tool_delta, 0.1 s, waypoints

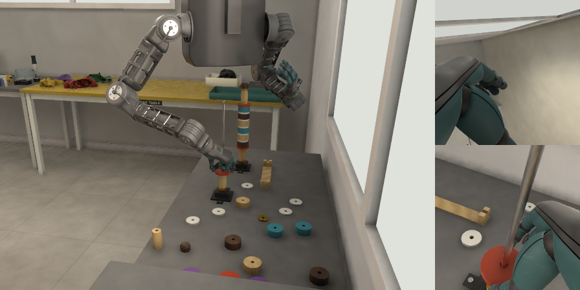R 26 576 1305, 4 92 39, 99 0 -11, 37, tips 14 11 124, 15 83 126, 7 44 66, -10 42 59. L 239 203 1486, -78 -63 -6, -31 29 90, 96, tips 15 12 123, 21 -106 124, 4 -106 125, -13 -107 122. Base. Camera 695, 0 34 94, 100 -1 0

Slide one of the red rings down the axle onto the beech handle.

R500500501499500501503t500497500i500504500m500500501r500500500 L500499500 B500500500
